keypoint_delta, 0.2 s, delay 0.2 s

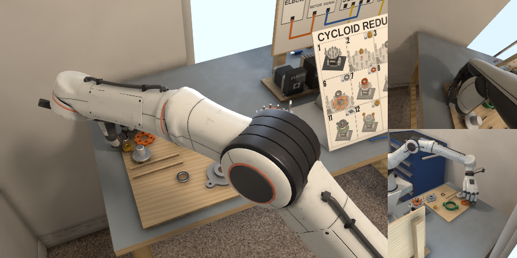R -232 626 656, 0 100 1, 33 -1 94, 0, tips 26 58 148, 27 78 149, 9 62 100, -14 57 90, -30 56 81. Camera 635, -5 67 74, 100 7 0

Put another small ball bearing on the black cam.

R500500500495500486505500514t498482507i497514508m500500506r500500503l500500503
